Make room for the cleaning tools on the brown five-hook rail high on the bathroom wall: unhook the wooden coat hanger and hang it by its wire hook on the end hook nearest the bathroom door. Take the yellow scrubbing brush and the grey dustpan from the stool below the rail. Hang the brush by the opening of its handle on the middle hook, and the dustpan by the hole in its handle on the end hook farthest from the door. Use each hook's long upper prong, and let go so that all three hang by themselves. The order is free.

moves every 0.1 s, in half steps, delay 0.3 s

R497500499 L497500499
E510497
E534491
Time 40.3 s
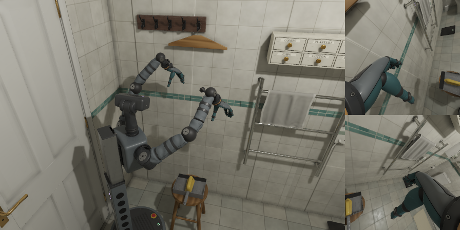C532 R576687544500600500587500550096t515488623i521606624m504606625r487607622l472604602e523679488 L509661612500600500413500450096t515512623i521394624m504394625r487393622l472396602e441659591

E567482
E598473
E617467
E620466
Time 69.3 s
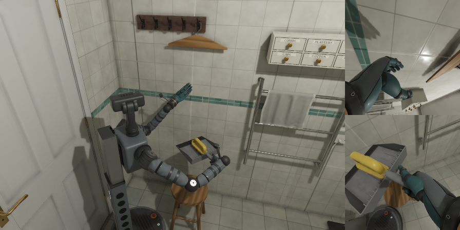C532 R562773532432567529565538566000t564596580i522541580m505538565r490538559l476537554e527741460 L531675634568427495474483405075t515498625i521408625m504408625r488408622l472406607e450756607

R496454498e501460507 L496456500e504456500
R496454500e501460507 L496458500e503458497
R497454501e501458507 L496456500e503458497
R498454499e503458508 L496456498e504456500
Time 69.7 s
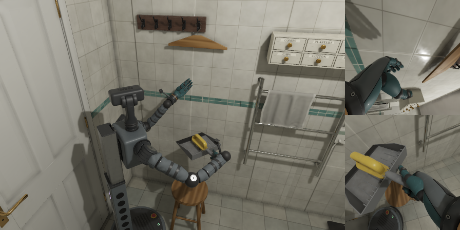C532 R562763532432567529565538566000t564596580i522541580m505538565r490538559l476537554e527729460 L531664634568427495474483405075t515498625i521408625m504408625r488408622l472406607e450744607

R498456499e501460507 L496458498e503458499
R496456498e501460507 L496460500e503458497
R496452500e504458506 L496456500e504456500
R497456501e503460508 L496458500e504458500
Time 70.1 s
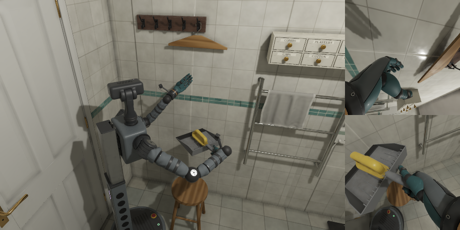C532 R562754532432567529565538566000t564596580i522541580m505538565r490538559l476537554e527722460 L531656634568427495474483405075t515498625i521408625m504408625r488408622l472406607e450737607

R498458499e503462508 L497460501e503460497
R496456498e501460507 L497458501e505458498
R496454500e501458507 L496456498e504456500
R496456500e503460508 L496458498e503458499
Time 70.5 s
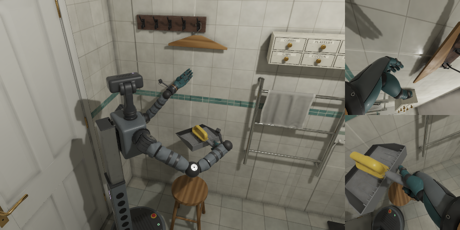C532 R562744532432567529565538566000t564596580i522541580m505538565r490538559l476537554e527710460 L531646634568427495474483405075t515498625i521408625m504408625r488408622l472406607e450726607

R498456499e503460508 L496458500e503458499
R498458499e503460508 L496460500e503460497
R496456500e503460508 L496458500e503460497
R496458500e501462507 L496462498e503460497
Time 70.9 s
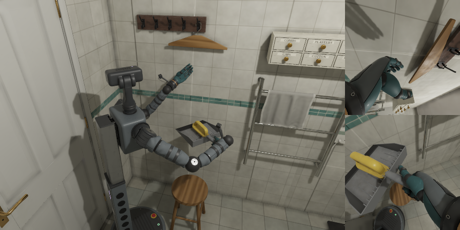C532 R561735532432567529565538566000t564596580i522541580m505538565r490538559l476537554e527701460 L531636634568427495474483405075t515498625i521408625m504408625r488408622l472406607e450716607

R496466498e500464509 L496468498e500464496
R496474498e500472509 L496476498e500472496
R496482500e503484508 L496482500e503482497
R497490501 Le505492498
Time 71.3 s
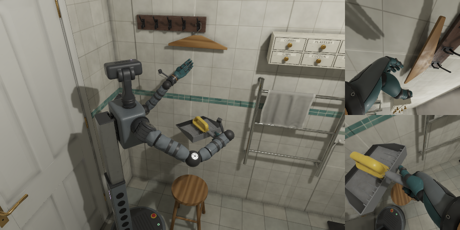C532 R562727532432567529565537566000t564596580i522541580m505538565r490538559l476537554e527694460 L531629634568427495474483405075t515498625i521408625m504408625r488408622l472406607e450710607

hold
hold
hold
R496494498
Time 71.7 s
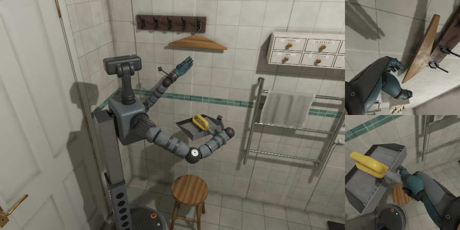C532 R561723532432567529565538566000t564596580i522541580m505538565r490538559l476537554e526690460 L531625634568427495474483405075t515498625i521408625m504408625r488408622l472406607e449706607

hold
E490500
E465501
E431502
E399503
E376504
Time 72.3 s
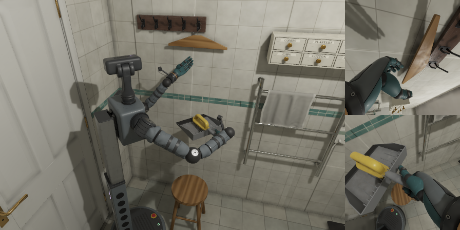C532 R562723532432567529565537566000t564596580i522541580m505538565r490538559l476537554e526690460 L531625634568427495474483405075t515498625i521408625m504408625r488408622l472406607e449706607

E366504
E371504
E389503
E421503
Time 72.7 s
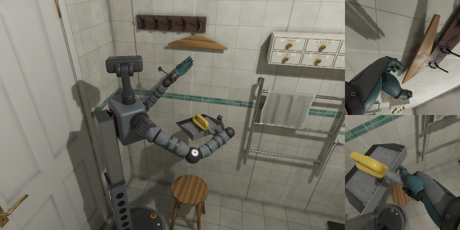C532 R562723532432567529565538566000t564596580i522541580m505538565r490538559l476537554e526690460 L531625634568427495474483405075t515498625i521408625m504408625r488408622l472406607e449706607

E456502
hold
hold
hold
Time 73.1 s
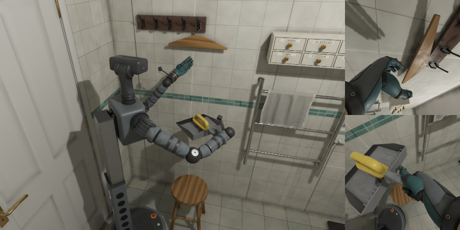C532 R562723532432567529565537566000t564596580i522541580m505538565r490538559l476537554e526690460 L531625634568427495474483405075t515498625i521408625m504408625r488408622l472406607e449706607

hold
hold
hold
L492480530e512486505
L489462560500498500500e521474511
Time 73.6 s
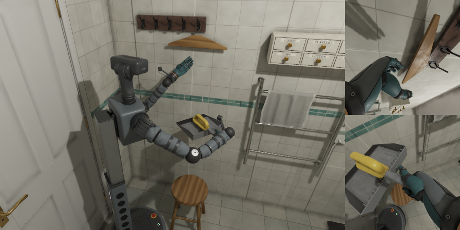C532 R562723532432567529565538566000t564596580i522541580m505538565r490538559l476537554e526690460 L531625634568427495474483405075t515498625i521408625m504408625r488408622l472406607e449706607

L494456561e528468509
L504458546e534466503
L514458524e540464497
L523460507e545466490
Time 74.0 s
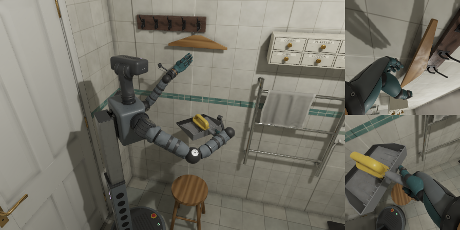C532 R562723532432567529565538566000t564596580i522541580m505538565r490538559l476537554e526690460 L530620642568427495475483405075t515498625i521408625m504408625r488408622l472406607e451703608

L526460501e548466483
L528460500e547462481
L529462502e539460487
L524464502e531458493
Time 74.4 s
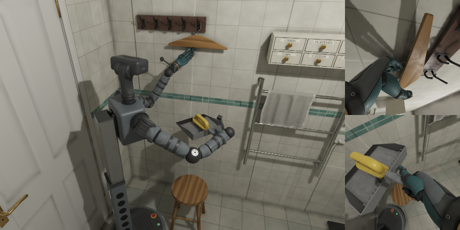C532 R562723532432567529565537566000t564596580i522541580m505538565r490538559l476537554e526690460 L535611647568427495475483405075t515498625i521408625m504408625r488408622l472406607e459695608

L512478500e520472495
L500492500e508488498
L496498500499500498500e502496499
hold
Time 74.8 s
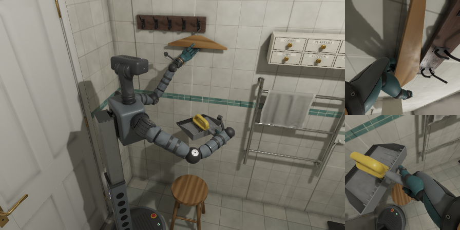C532 R562723532432567529565538566000t564596580i522541580m505538565r490538559l476537554e526690460 L542603648568427495475483405075t515498625i521408625m504408625r488408622l472406607e468686605

hold
hold
hold
L494500501
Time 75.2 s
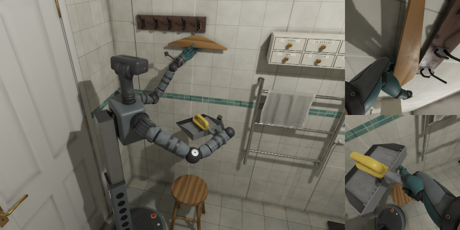C532 R562723532432567529565537566000t564596580i522541580m505538565r490538559l476537554e526690460 L542603648568427495475483405075t515498625i521408625m504408625r488408622l472406607e468686605

L491500501
L493500500
hold
hold
Lt500496500i500506500m500505500r500505500l500510502
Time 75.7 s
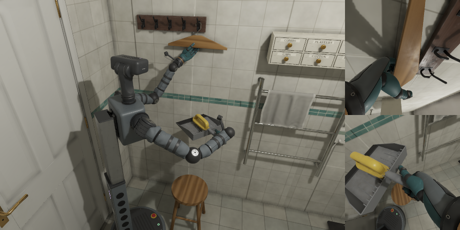C532 R562723532432567529565538566000t564596580i522541580m505538565r490538559l476537554e526690460 L541603648568427496475483405075t515498625i521408625m504408625r488408622l472406607e467686605

hold
Lt500496500i500505500m500505500r500505500
Lt500496500i500505500m500505500r500505500l500505500
Lt500496500i500505500m500505500r500505500l500504500
Lt500496500i500505500m500505500r500505500l500504500
Lt500496500i500505500m500505500r500505500l500504500
